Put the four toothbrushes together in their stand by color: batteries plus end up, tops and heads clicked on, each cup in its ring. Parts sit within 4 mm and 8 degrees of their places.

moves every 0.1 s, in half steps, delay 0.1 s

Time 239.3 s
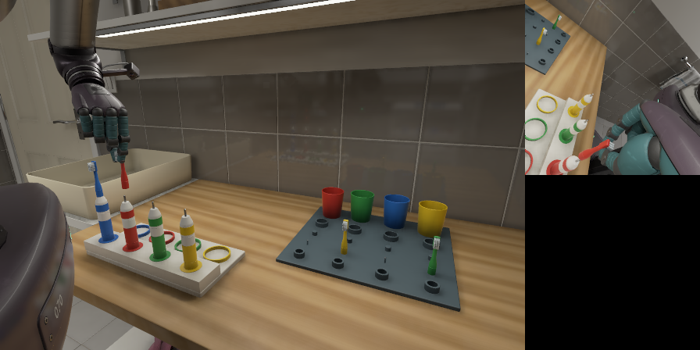C517 R426530385501599489571492430000t519538624i521555625m507545562r490544555l477542550e451438348

R499514497
hold
R501506498500502500500
hold
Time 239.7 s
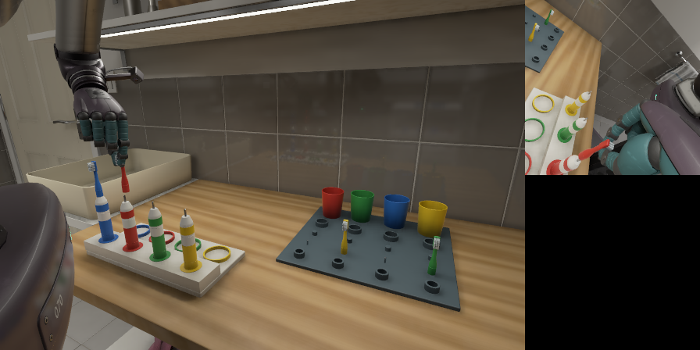C517 R426532385500599488568491427000t519538624i521555625m507545562r490544555l477542550e451440349

hold
hold
R498500495
R494502493
R492504492
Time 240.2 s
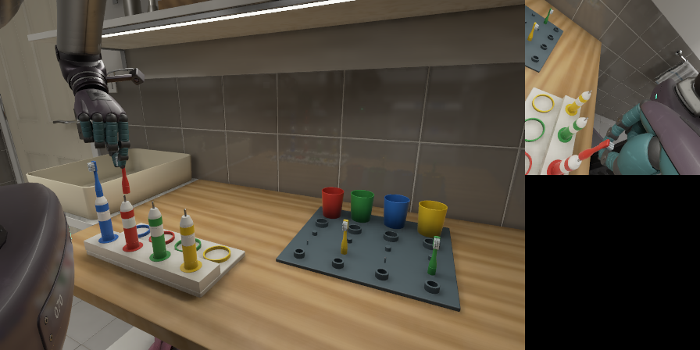C517 R426533385500599488568491427000t519538624i521555625m507545562r490544555l477542550e451440349

R493504495
R495508496
R497510497
hold
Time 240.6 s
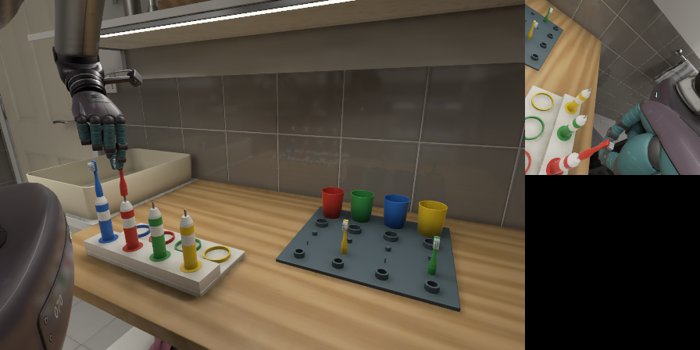C517 R425534384500599488568491427000t519538624i521555625m507545562r490544555l477542550e451440350

hold
hold
R503504499
R504506502
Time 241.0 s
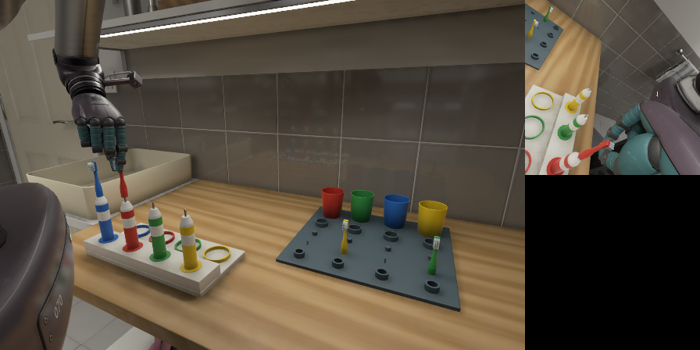C517 R425534384500599488568491427000t519538624i521555625m507545562r490544555l477542550e451441350

R505508504t505521491i500477488l501500501
R503510503t505525489i501473486
R502514501t505529486i503471483
R500518500t504532483i507470483
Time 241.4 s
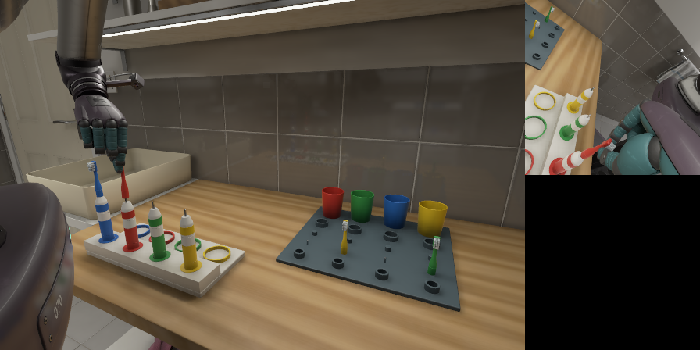C517 R426536385500599488568491427000t524539623i516554624m507545562r490544556l478542551e451441351

Rt501535481i508468480
Rt498535481i508466479
R501502498t493530484i508466478
R502496496t489528483
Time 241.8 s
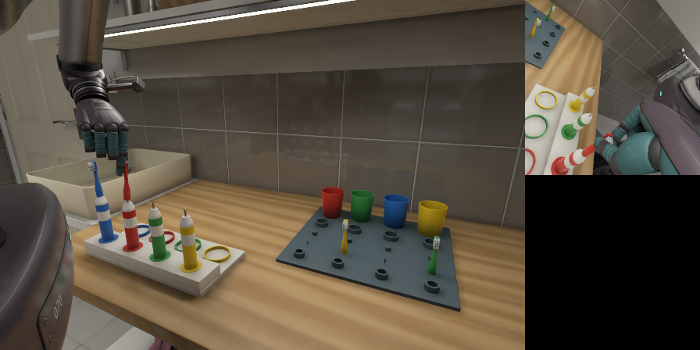C517 R426537386500599488568491427000t534548620i517550623m507545562r490544556l478542551e451442351

hold
Rt487525486i506473483
Rt485517492i504479489l500501499
Rt484510497i502486494m500501499r500500499
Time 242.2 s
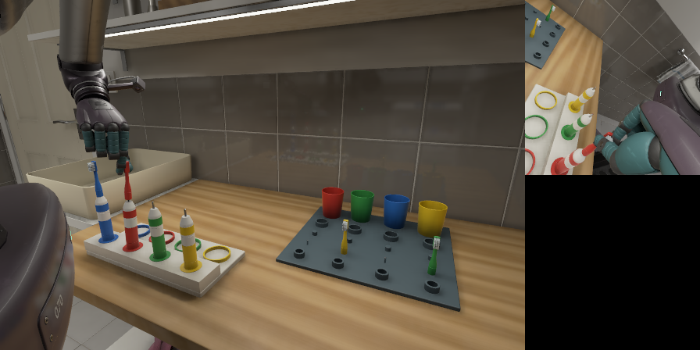C517 R426537385500599488568491427000t534548620i517550623m507545562r490544556l478542551e451442351

Rt484508498i502488495m500500499
Rt484510497i502486494
R499498497i501485493m500499501
hold
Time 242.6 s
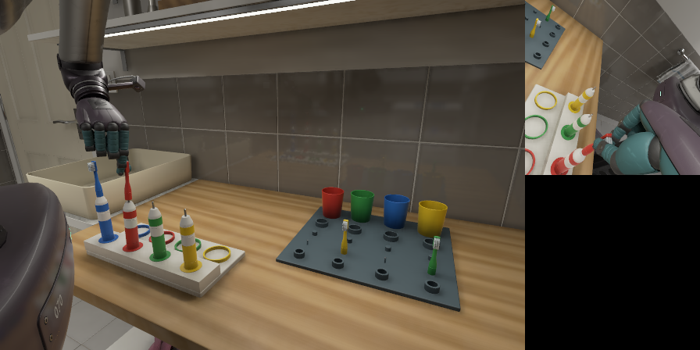C517 R426536385500599488568491427000t535542622i523553625m507545561r490544555l478543550e451442351

R499500497t483518493i497482491r500500501l501499501
Rt485529488i494481490
Rt489533485i496477488
Rt493534483i502472484
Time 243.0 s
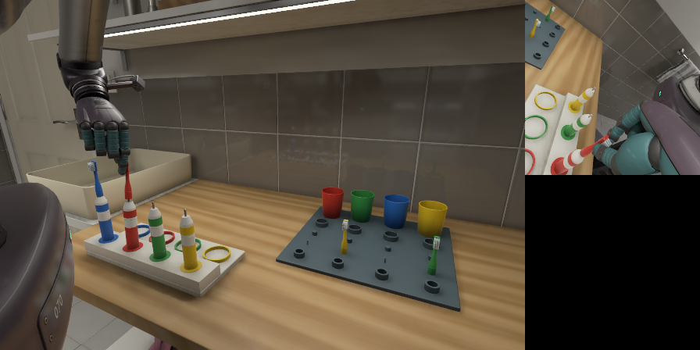C517 R426536385500599488568491427000t530543623i517554625m507545562r490544556l478542551e451442351

Rt493526486
Rt490516493i504478489
Rt485511496i503485493
hold
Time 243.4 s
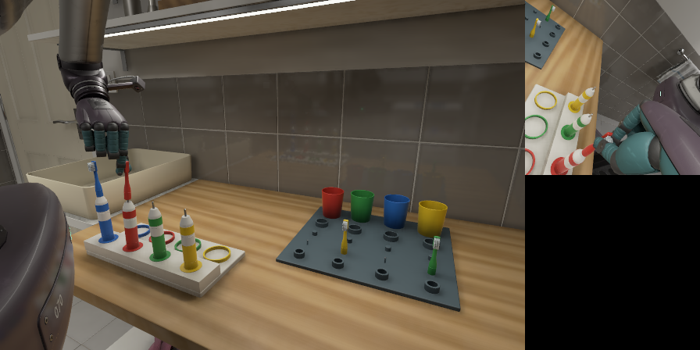C517 R426536385500599488568491427000t532544622i517551624m507545562r490544556l478542551e451442351

Rt489512496
Rt490509497i502489495m500500501r500499501l500500501
Rt488496500i500502499m500498504r500499502
Rt487481502i499517501m500498507r500496506l501498505
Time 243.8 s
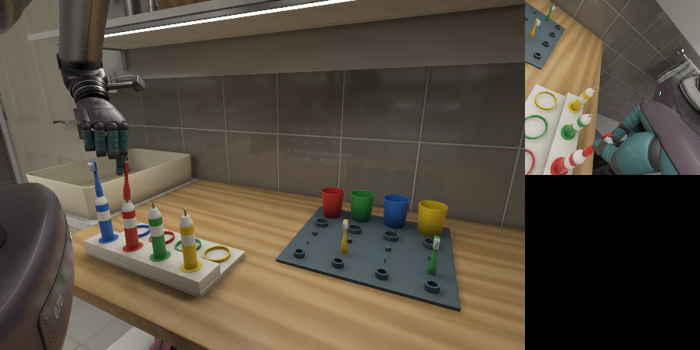C517 R426536385500599488568491427000t531543622i517553624m507544564r490543557l478542551e451442351

Rt487478502i498520501m499499510r500498505l501498507
Rt487479501i499519501l501498507
Rt493491500i499508500r500500502
Rt497498500i500501500m500501502r500500502l500500502
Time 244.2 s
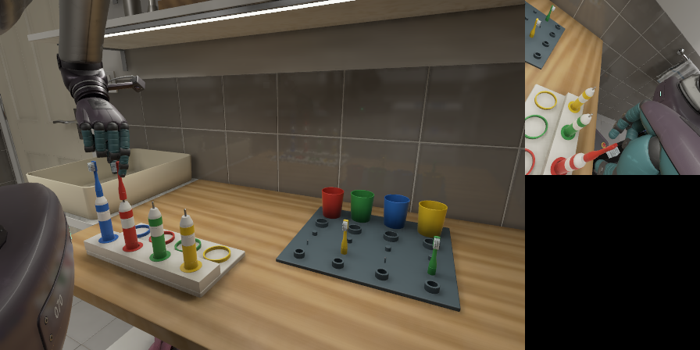C517 R426536385500599488568491427024t514520624i515574625m506543574r490540563l479539559e451442351

Rr500500502
Rr500500502
Rr500500502
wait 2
R500498496503504499500
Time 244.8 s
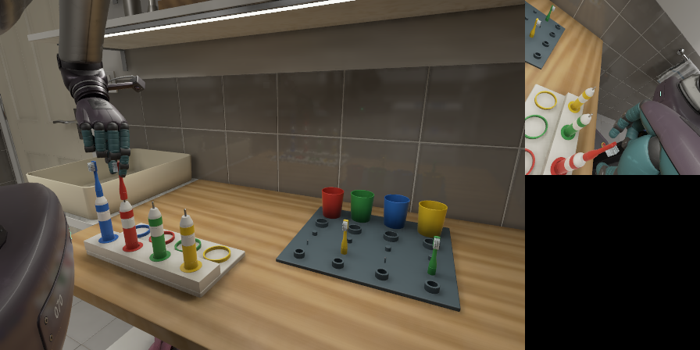C517 R426536385500599488568491427022t515521624i515573625m506544574r490540565l479539560e451442351

R500498496503508499500t501511498i501490498m500500499r500500499l500500499
R500498496504510500500t500503500i500497500m500499500r500500501l501500500
R500498496504512500500t501514497i501486497m500500499r500500499l500500499
R500498496504512500500t499497501i499502501m500500501r500500501l500500501
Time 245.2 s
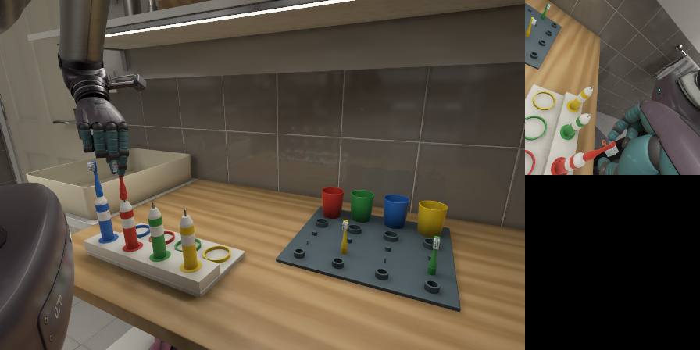C517 R426536385500599490564492424012t515528623i516566624m506543574r490540566l479539559e451441350

R500498496504512500500i499503501
R500498496504512500500
R500500496504512500500
R500500496504514500500
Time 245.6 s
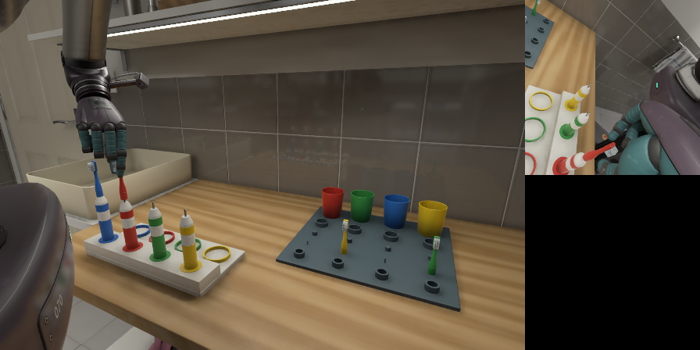C517 R426536385500600492558494419017t514524624i515569625m506544575r490540566l479539560e452441350

R498498495504514500500t501499500i500501500l500500499
R499498493504516500500
R499498493506516501500
R501498494506518501500
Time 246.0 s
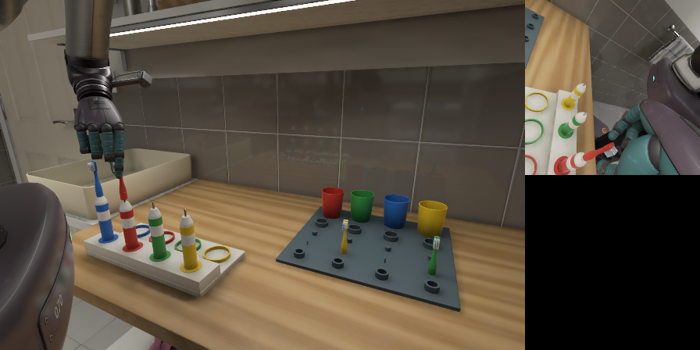C517 R425536385499600495552496415018t515524624i515570625m506544575r490540566l478539559e453440349

R501498494506518501500
R501498494506518501500
R501498494506518501500
R499498493506518501500
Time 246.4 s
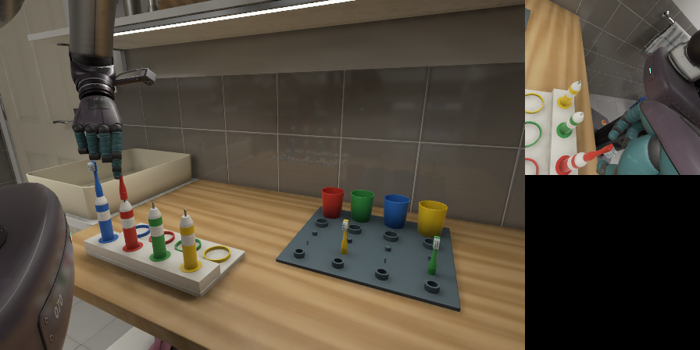C517 R426536384499600498543499410018t515524624i515570625m506544575r490540566l478539559e454439347

R498498495506518501500e498490490
R500498496507520499500
R500498496507520499500
R501498494507518499500
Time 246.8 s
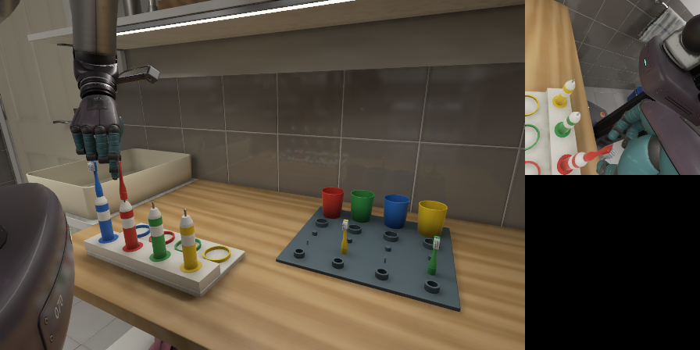C517 R426536384499600502533502406018t515524624i515570625m506544575r490540566l478539559e454437346

R499498493506518501500e518498493
R499498493506518501500
R499496493506518501500e526502496
R500496496506516501500
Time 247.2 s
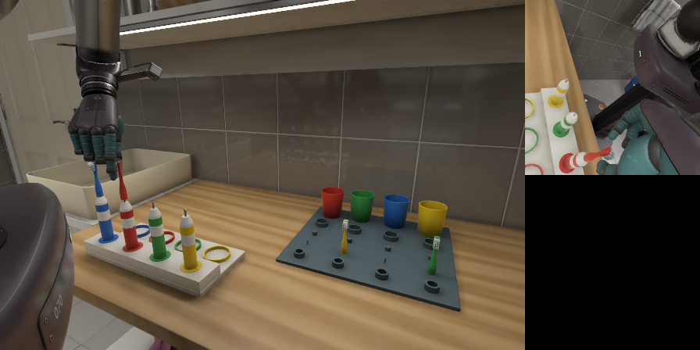C517 R425536383499600506524506403018t515524624i515570625m506544575r490540566l478539559e457436344

R500496496506514501500e524504495
R500498496504510500500
hold
hold
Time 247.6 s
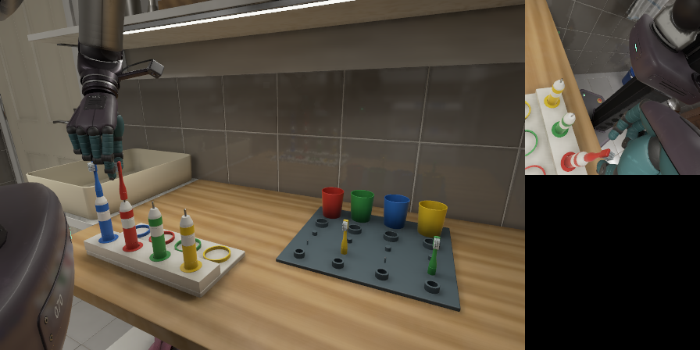C517 R426536383500600508517508402018t515524624i515570625m506544575r490540566l478539559e460437343

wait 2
Rt500505500i500495500
hold
Ri500495500
Rt500504500i500494500
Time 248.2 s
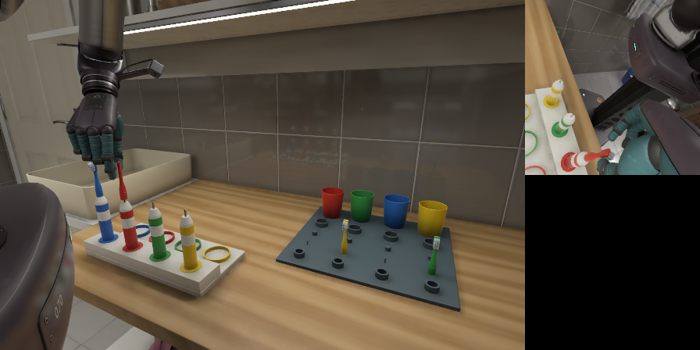C517 R426536383500600508517508402012t515528624i515566626m506543575r490540566l478539559e460437343

Rt499504500i500495500
Rt500504500i501494500
Rt500504500i501494500
Rt500504500i501494500
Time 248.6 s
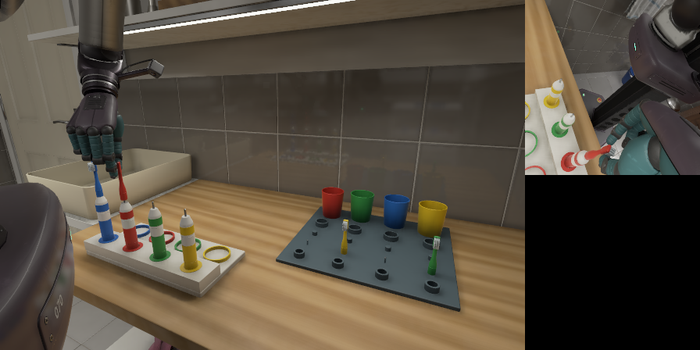C517 R426536383500600508517508402005t515532624i516559626m506543575r490540566l478539559e460437343

Rt500504500i500494500
Rt500504500i501494499
Rt500503499i500496498m500500499
Rt500508497i501492496m500500497r500500498l501500498
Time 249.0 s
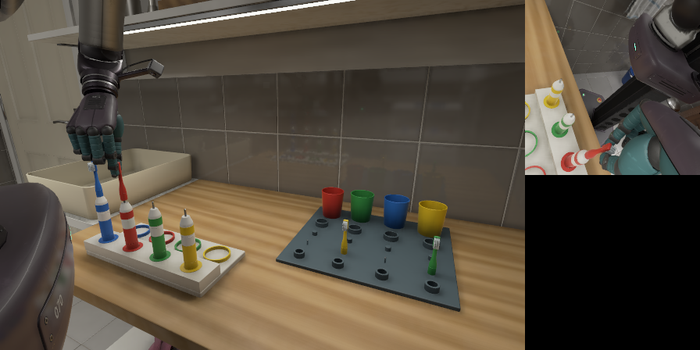C517 R426535383500600508517508402000t515534625i516555626m506543575r490540566l478539559e460437343

Rt501512496i502489496r500500497
Ri502489496m500500497l501500497
Ri502488496m500500497r500500497
Rt502512496m500500497r500500497l500500498
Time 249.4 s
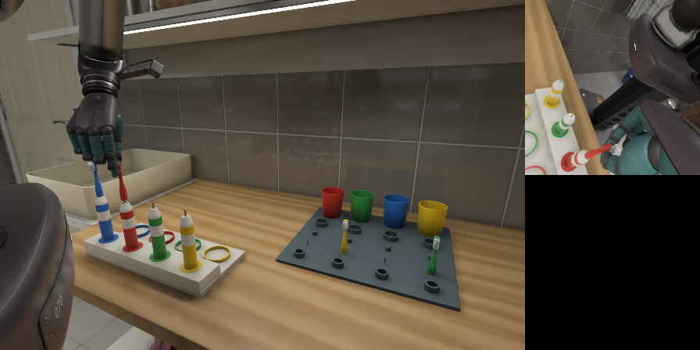C517 R426536383500600508517508402000t515535624i516554625m506544571r490540563l479539556e460437343

Rm500500497l500500498
R499498497m500500497r500500497l500500498
hold
Rm500500497r500500497l500501498
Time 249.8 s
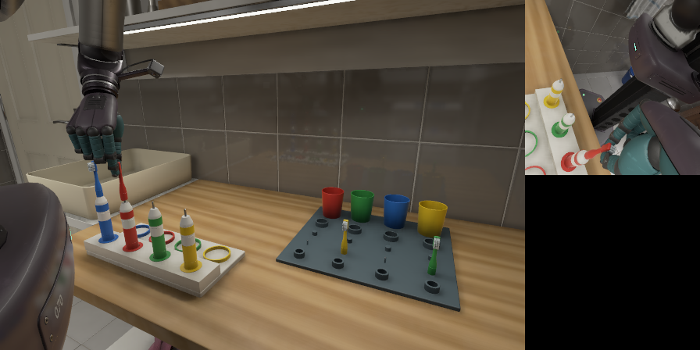C517 R426536383500600508517508402000t515536624i516554626m506544567r491540560l479539554e460437343

hold
R499498497500496500500m500500497r499501498l500501498
R499498497500490500500
R499498497498482499500
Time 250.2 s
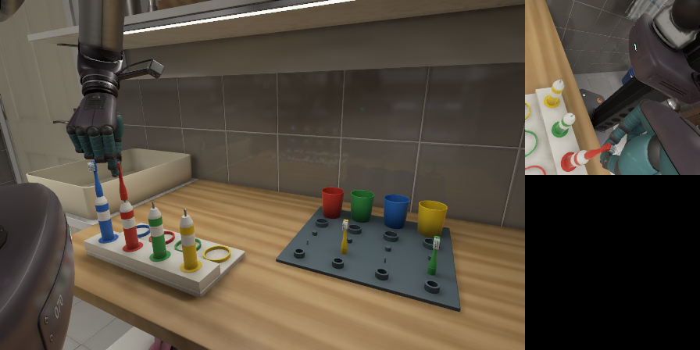C517 R426536383500600508519508402000t515536624i516554626m506544564r490541557l478541552e460437344

R499498497498478499500m500501499r500501499l500501499
R498498499498472499500
R498498499499468497500
R498498499497464497500r500502499
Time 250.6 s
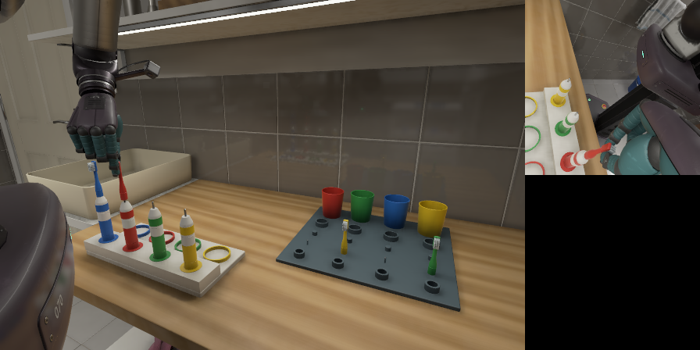C517 R425536384499600507533507406000t515536624i516554626m506545563r490542556l478542551e458437344

R500498500497460497500
R500498500497458497500
R500498500496458498500
R500496500496456498500
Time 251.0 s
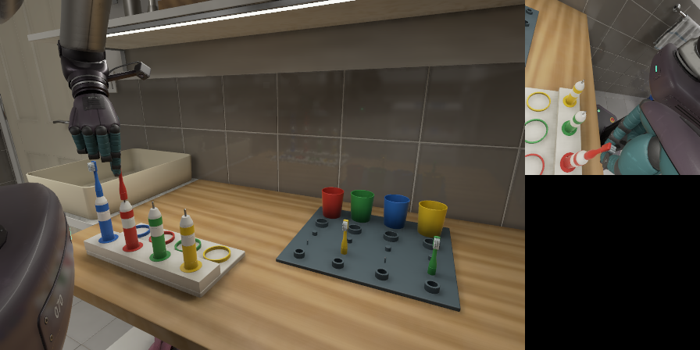C517 R425536384499600505553504415000t515536624i516554626m506545563r490543556l478542551e457438345

R500498500496456498500
R500498500496456498500
R501498498496456498500
R501498498496458498500
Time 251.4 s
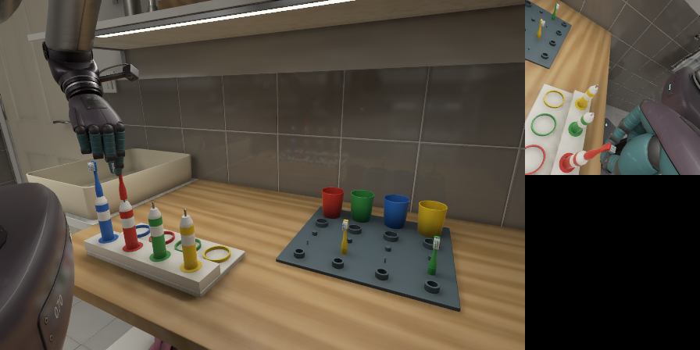C517 R426536384499600502572502431000t515536624i516554626m506545563r490543556l478542551e456437346

R500498500496464498500
R500498500496468498500
R500498500498474499500
R501498498498480499500
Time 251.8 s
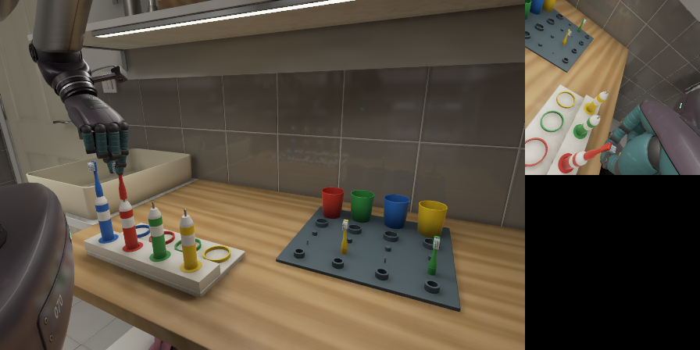C517 R426535384499600500584500446000t515536624i516554626m506545563r490543556l478542551e455437345

hold
hold
hold
hold
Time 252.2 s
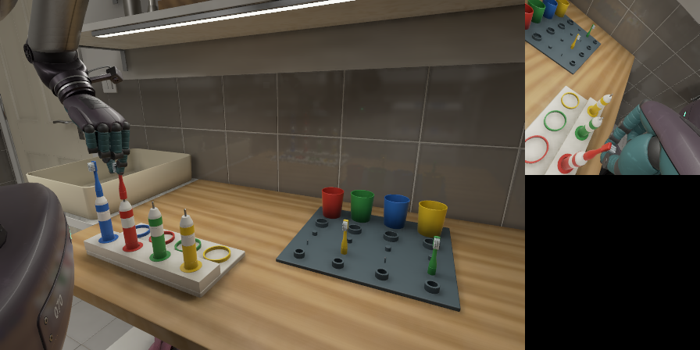C517 R426535384500600499587500450000t515535624i516554626m506545563r490543556l478542551e455437345

Rt501508498i501491497
Rt500503499i500497499
Rt500499500i500501500
Rt500497500i500503500
Rt500495500i499505500
Rt500484500i499519499m500498503r500498504l500499504
Rt500488500i499516499m500497505l500499503
